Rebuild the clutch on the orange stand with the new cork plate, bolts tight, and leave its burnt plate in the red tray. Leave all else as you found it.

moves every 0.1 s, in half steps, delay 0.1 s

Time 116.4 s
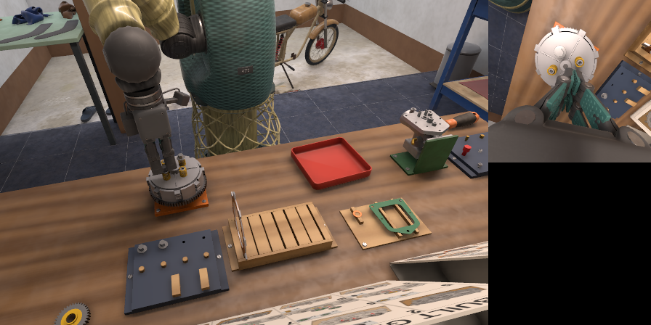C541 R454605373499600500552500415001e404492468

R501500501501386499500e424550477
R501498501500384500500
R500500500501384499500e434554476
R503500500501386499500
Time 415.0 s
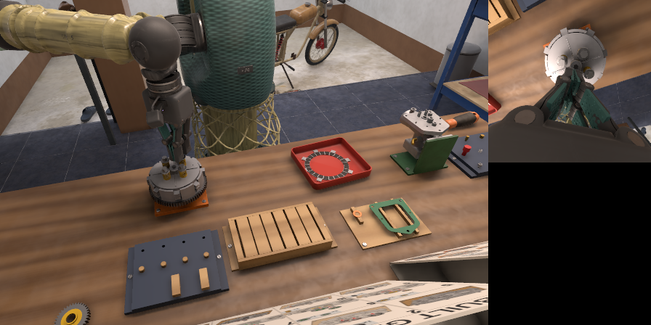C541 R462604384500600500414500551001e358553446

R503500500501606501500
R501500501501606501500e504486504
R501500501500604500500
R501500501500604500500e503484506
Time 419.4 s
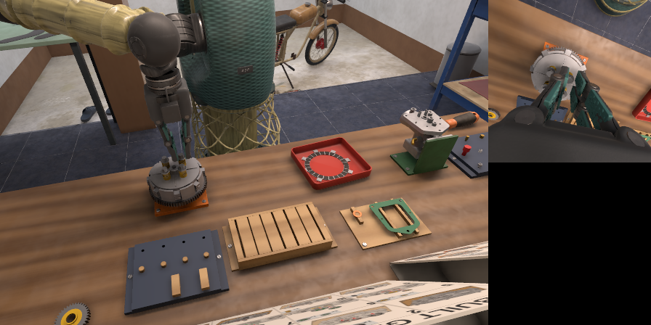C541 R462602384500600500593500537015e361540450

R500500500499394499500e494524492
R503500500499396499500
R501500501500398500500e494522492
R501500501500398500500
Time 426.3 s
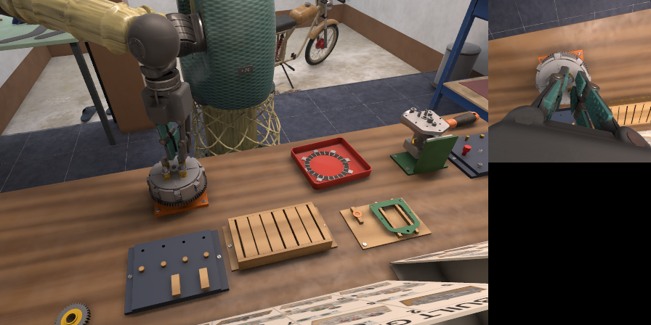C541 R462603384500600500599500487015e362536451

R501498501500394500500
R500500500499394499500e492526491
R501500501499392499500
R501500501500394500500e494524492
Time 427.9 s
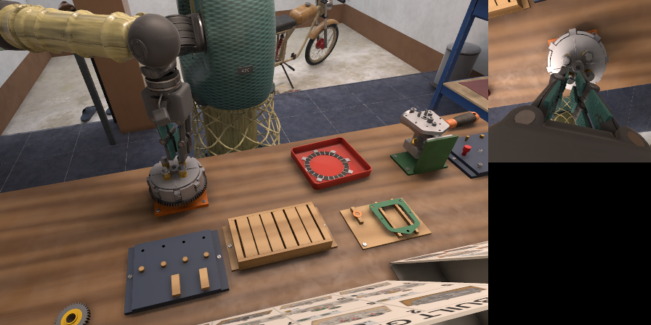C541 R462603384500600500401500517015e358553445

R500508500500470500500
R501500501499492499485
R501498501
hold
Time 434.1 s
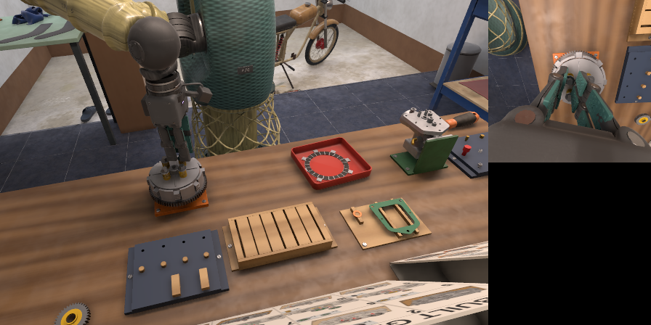C541 R461603383500600500490500400018e367524456

R490468499500434500510e483520497
R484484496500414500500e480530494
R484492496500402500500e479534493
R487496499500398500500e480534491
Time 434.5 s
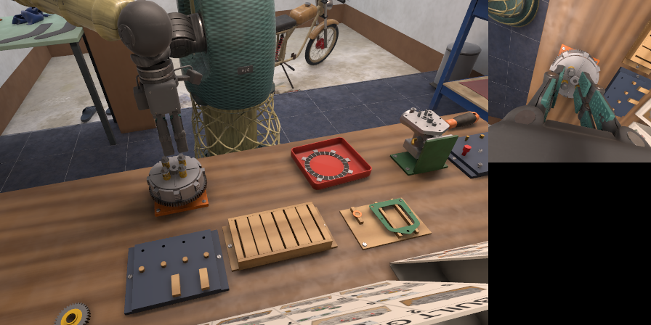C541 R459598383500600500540500409028e364527456

R486496497500398500500e480532491
R486496497500398500500e482532493
R486498497500398500500e483530494
R486498497500400500500e484528496
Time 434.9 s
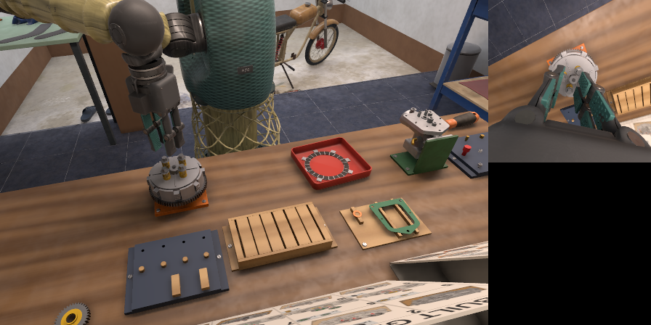C541 R456597382500600500593500463028e359535454

R487504499500408500500e484526496
R487512499500422500500e486524497
R493512499500456500500e492516497
R500506500
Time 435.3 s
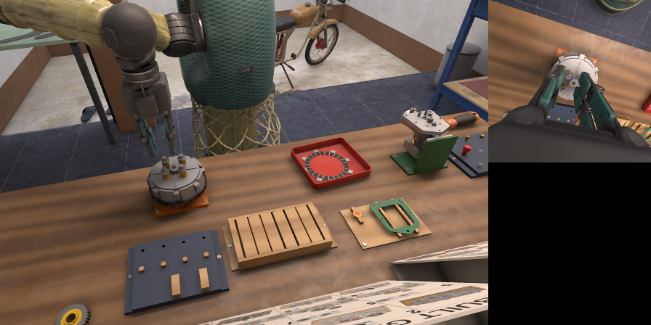C541 R453598382500600501597500524028e356541453

hold
R501500501499500501500
hold
hold
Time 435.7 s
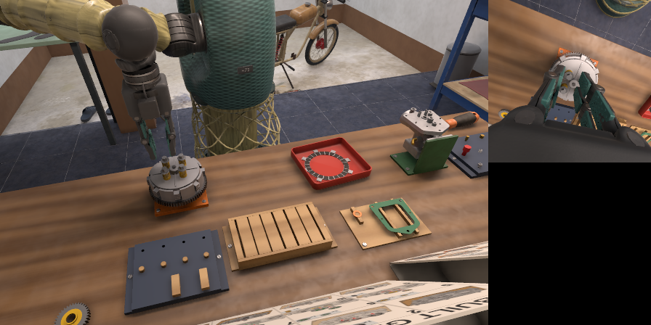C541 R453599382500600500596500526028e356541453

hold
R501500501500500500487
R501512501
R500524500
R500528500
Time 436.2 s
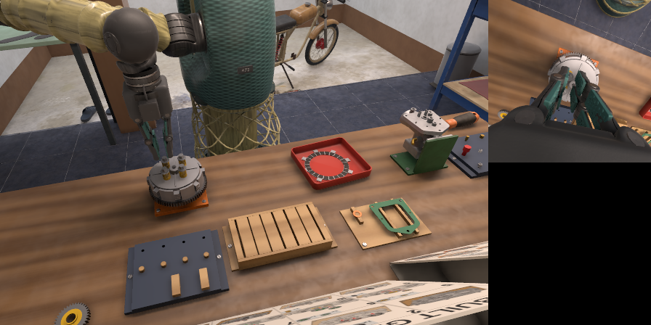C541 R453601382500600500596500526015e356541453

R499526501
R501514501
R501504501
hold
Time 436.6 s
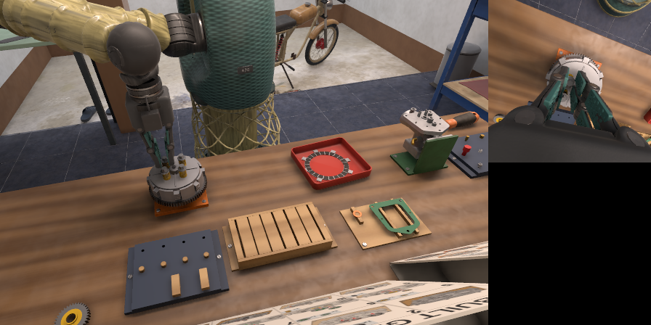C541 R453605382500600500596500526015e355543453

R501498501500500500485
hold
hold
hold
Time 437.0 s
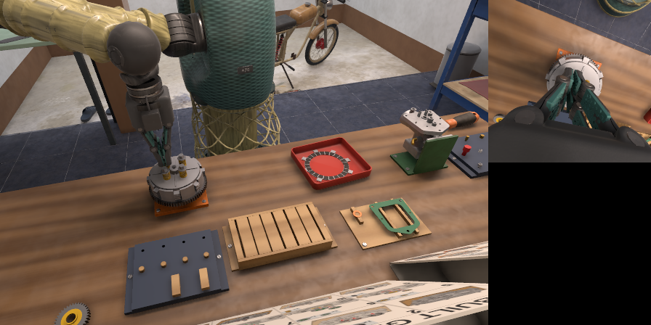C541 R453605382500600500597500526002e355543453

hold
hold
R500498500500512500500
R500498500500524500500
R501498501500528500500e499500501
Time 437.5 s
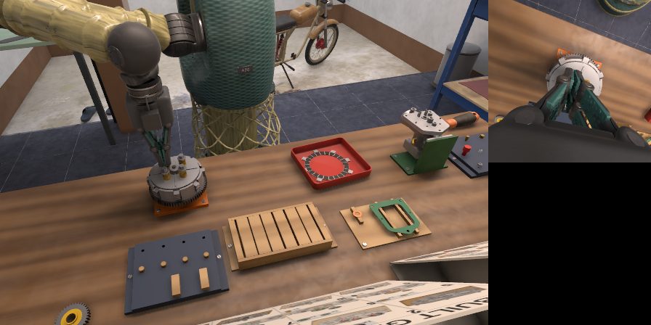C541 R453605382500600500597500523001e355543453

R501498501500528500500
R501498501500528500500
R501498501500528500500
R501498501500526500500
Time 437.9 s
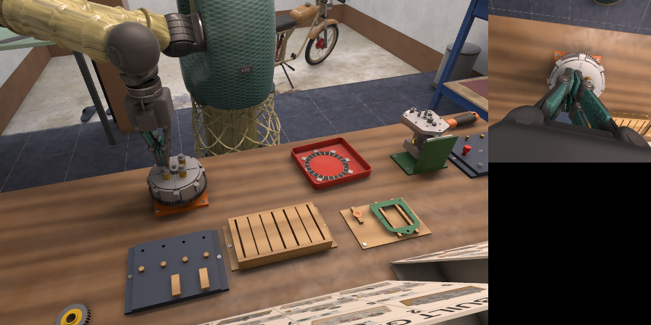C541 R453605382500600500600500502001e355542453

R503498500500526500500
R503498500500528500500e503498500
R503498500500528500500
R501498501500528500500
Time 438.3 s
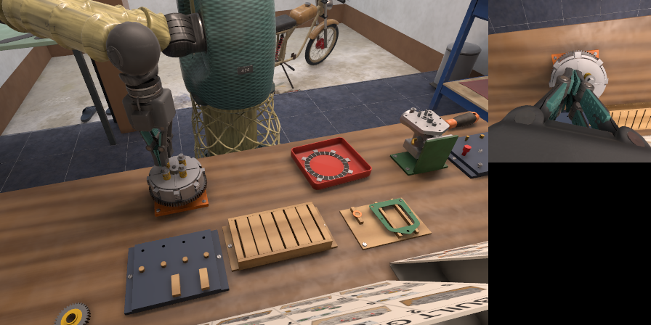C541 R453605382500600500598500481001e356540454

R501498501500528500500
R501498501500528500500
R501498501500526500500
R501498501500526500500e501498499
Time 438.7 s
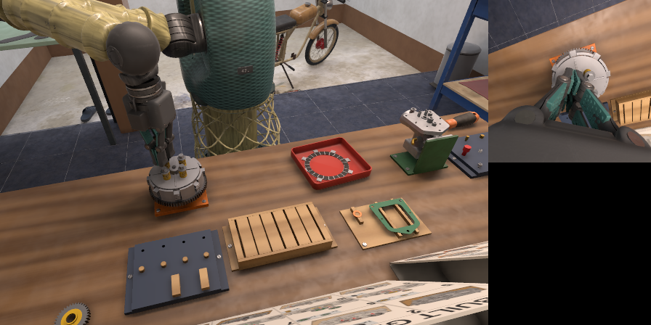C541 R453605382500600500592500461001e356539454

R501498501500526500500
R501498501500520500500
R503498500500514500500
R503498500500510500500
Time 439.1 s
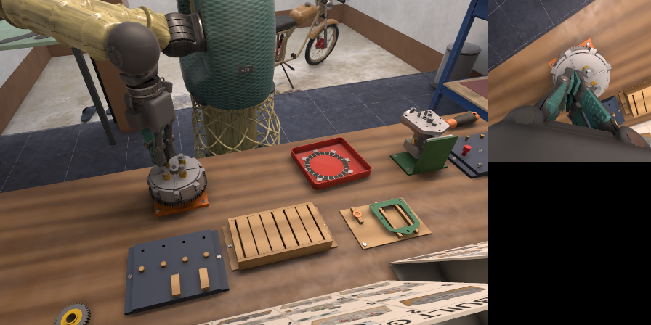C541 R453605382500600500584500445001e356538455

R501498501500510500500
R501498501500510500500
R501498501500508500500
hold
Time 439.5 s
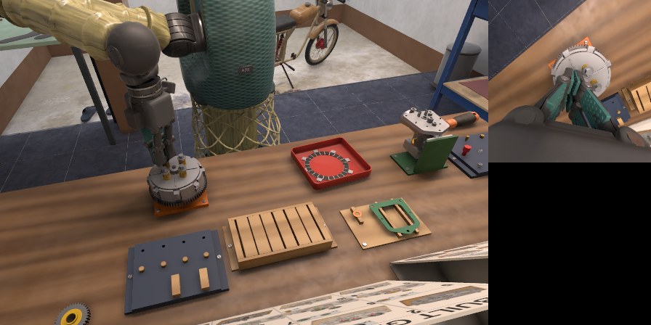C541 R453605382500600500579500439001e357537455

R503498500500502500500
hold
hold
R501498501500510500500
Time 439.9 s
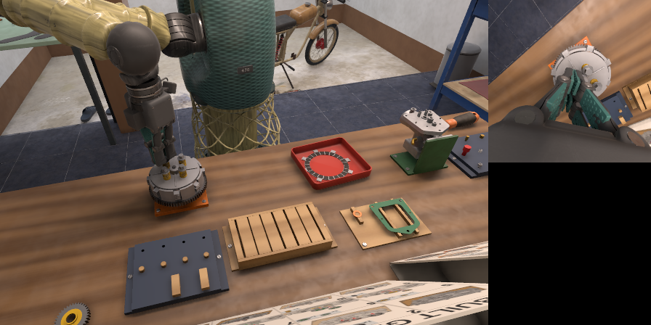C541 R453605382500600500578500437001e357537455

R500498500500520500500e500500500
R500498500500522500500
R501498501500522500500
R501498501500524500500
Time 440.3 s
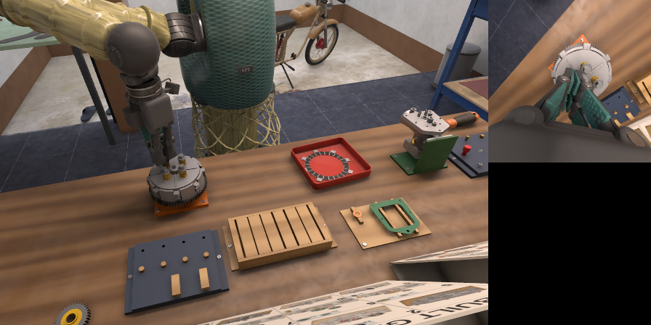C541 R452605382500600500569500428001e357537455

R501498501500524500500
R501498501500524500500
R501498501501522501500e503498500
R501498501501516501500
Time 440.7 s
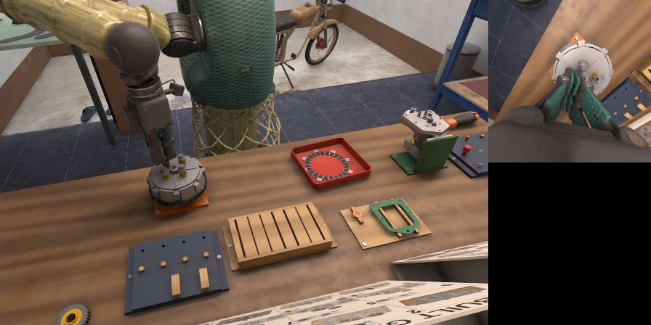C541 R452605382500600500555500417001e358535456

R501498501500512500500
R501498501500510500500
R501498501500498500500
hold
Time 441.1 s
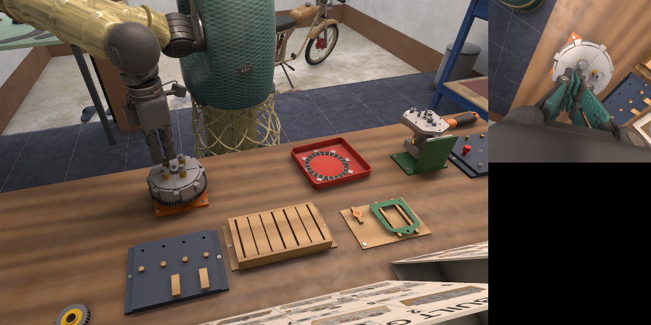C541 R452605382500600500549500413000e358535456

hold
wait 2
R501498501500500500512
hold
hold
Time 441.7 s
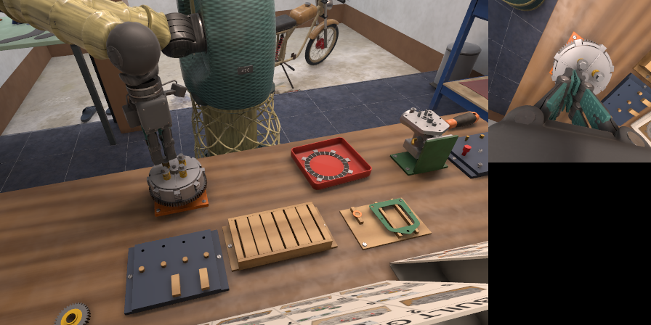C541 R452605382500600500550500414002e358535456

hold
R500496500
R500482500
R504468499500492500500
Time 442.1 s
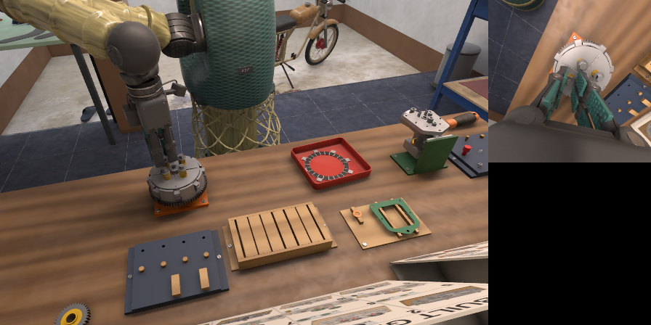C541 R452605382500600500550500414018e358534456

R516462493500468500500e513496493
R527468485500440500510e518504482
R534482477500418500500e528508472
R538492473500406500500e531510469
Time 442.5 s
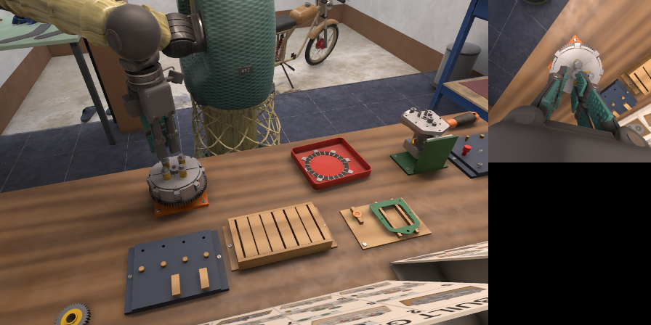C541 R455598380500600500570500428019e360534454

R537502477500412500500e528514469
R530510482499430499500e520514475
R516510490499460499500e511510486
R506506497500486500500
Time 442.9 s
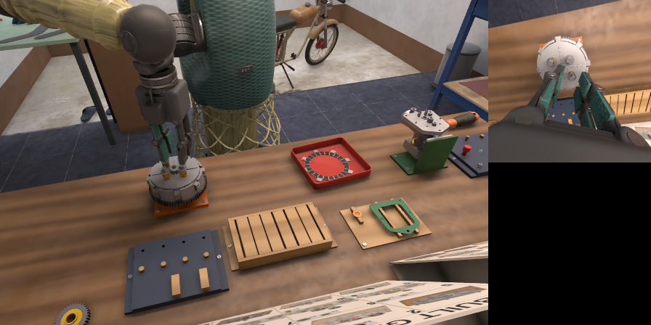C541 R463598375500600500599500483028e367536448

hold
hold
hold
hold
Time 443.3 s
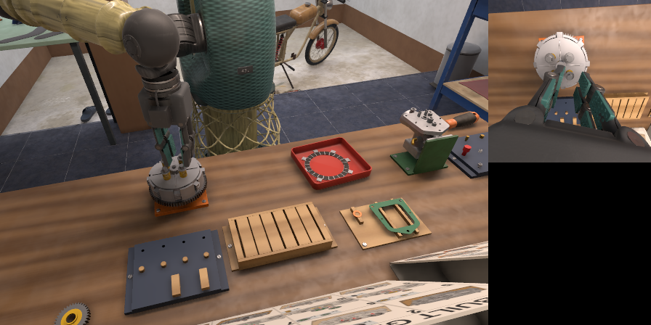C541 R463599374500600500599500489028e367537447

hold
R501512501500496500487
R500526503500492500500
R500530503500494500500
R500526500
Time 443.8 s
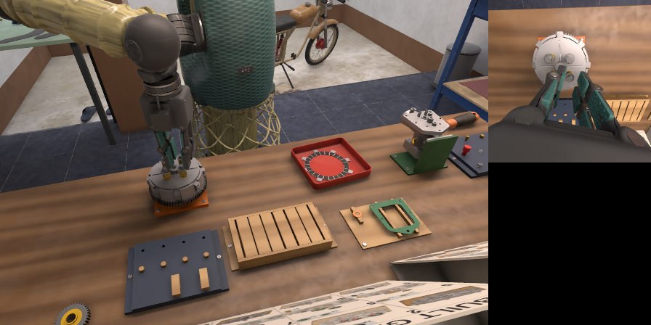C541 R463602375500600501600500492016e367538447

R503514500
hold
hold
R500498500500500500485
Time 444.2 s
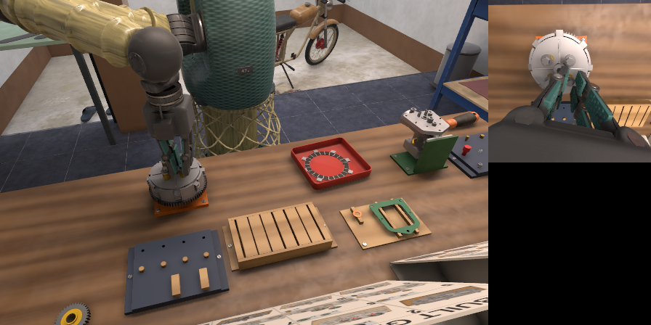C541 R463605375500600500600500493015e367539446

hold
hold
hold
hold
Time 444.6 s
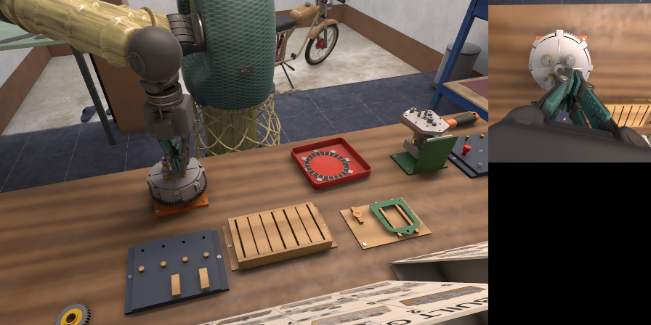C541 R463605375500600501600500493001e367539446

hold
R501498501500510500500
R501498501500522500500e499500501
R501498501500528500500
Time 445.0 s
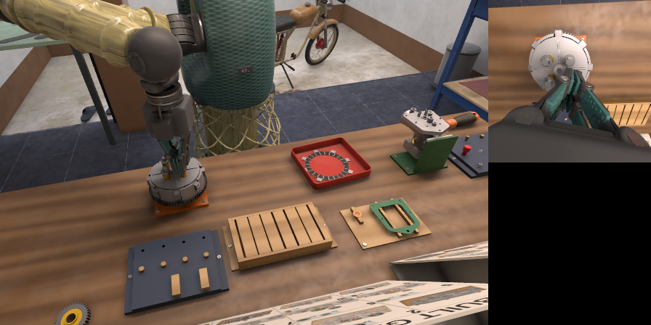C541 R463605375500600500599500488001e367538446

R500498500500528500500
R501498501500528500500
R501498501500528500500
R501498501500528500500e501496501
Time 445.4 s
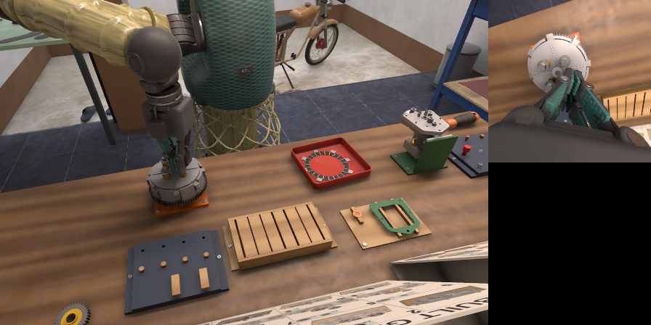C541 R463605374500600500594500467001e367537447

R501498501500526500500
R501498501500520500500
R501498501500514500500
R501498501500510500500
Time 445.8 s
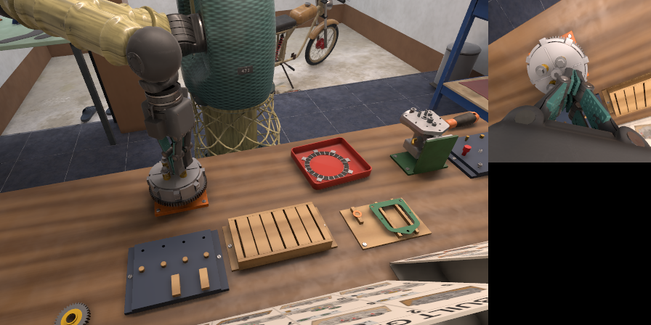C541 R463605374500600500588500452001e367536447

R501498501500510500500
R501498501500510500500
R501498501500510500500
R501498501500510500500
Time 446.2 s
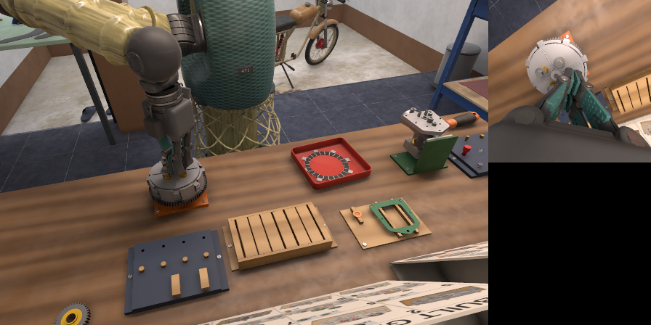C541 R463605374500600500584500446000e368535448

R501498501500510500500
R501498501500510500500e500502497
R501498501501510501500e500502497
R501498501500508500500
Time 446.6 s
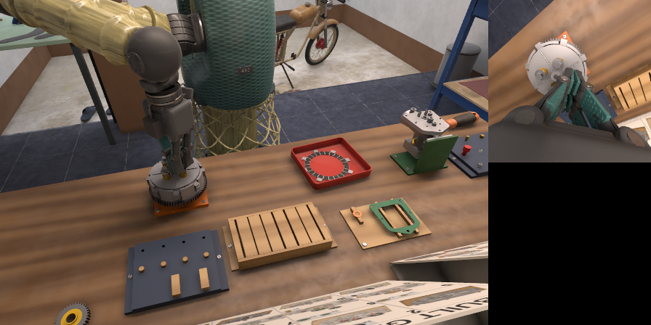C541 R463605374500600500580500440000e368535448

R501498501500508500500
R501498501500510500500
R501498501500510500500
R501498501500510500500
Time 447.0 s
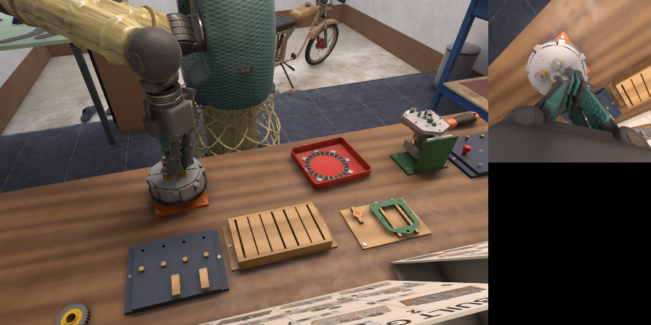C541 R463605374500600500576500435000e368535448

R501498501500510500500
R501498501500510500500
R501498501500510500500
R501498501500510500500
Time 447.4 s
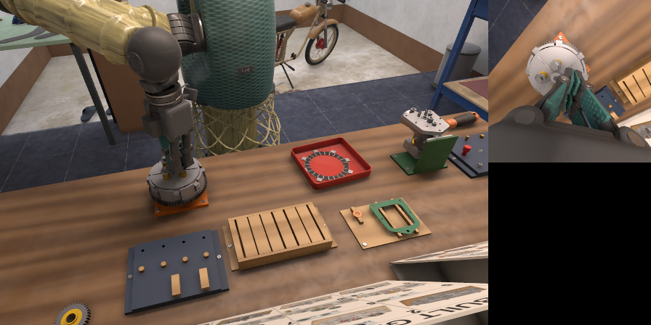C541 R463605374500600500571500430000e368534448

R501498501500500500500
hold
hold
hold
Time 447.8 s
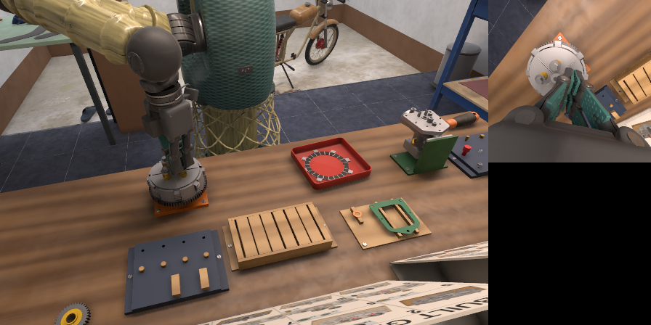C541 R463605375500600500570500429000e368534448

hold
R500498500500498500512
hold
hold
hold
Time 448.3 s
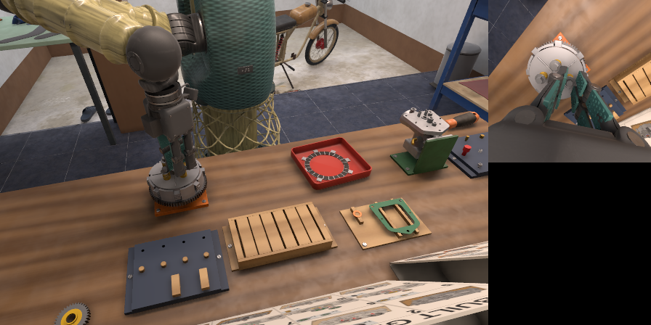C541 R463605375501600500571500429018e368534448

hold
R501478501
R501450501500500500540
R500428506500500500540e501480513
R499420513500500500540e499478516
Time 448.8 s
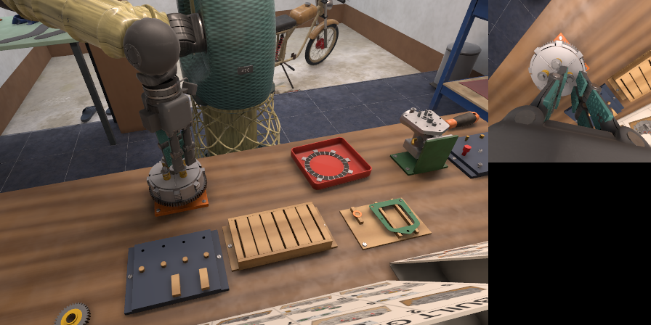C541 R463600374501600500571500429024e369531449

R497422528500500500540e490476524
R494426548500500500540e483476531
R490430558499500501536e477478534
R490432558e477480534
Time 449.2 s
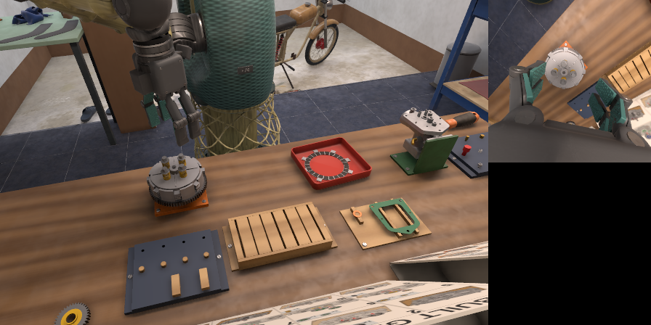C541 R462584380501600500571499429099e366527455

R493444547
R494458537
R499476521
R500492508
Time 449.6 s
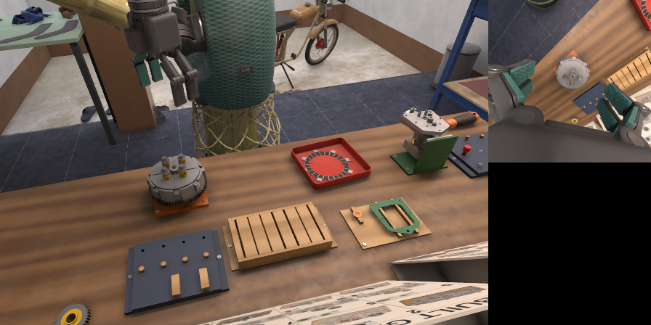C541 R460571391501600499571499429112e362523461

R501500501503500500500
hold
hold
R501498501
